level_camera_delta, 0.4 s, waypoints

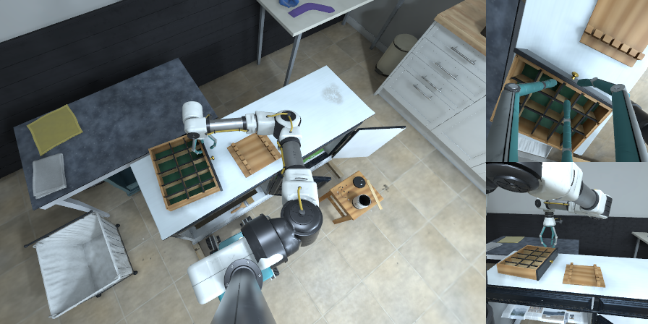R -200 1001 497, 0 100 0, 42 0 -91, 50, tips 0 -32 199, 27 16 199, -27 16 199. Camera 1157, 0 92 38, 100 0 0

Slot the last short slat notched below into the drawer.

done
